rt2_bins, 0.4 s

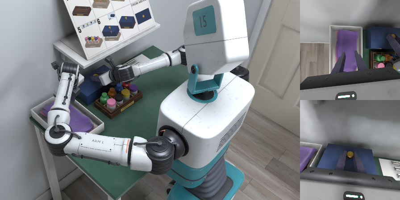R 682 -86 97, 81 -4 -59, -5 -100 0, 27. L 602 150 141, 30 -12 -95, 10 -98 15, 37. Base. Camera -263 754 1194, 41 -58 -70, -76 -64 8

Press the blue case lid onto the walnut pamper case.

0 123 127 155 127 120 128 221 128 128 128 128 128 128 181 128 128 128
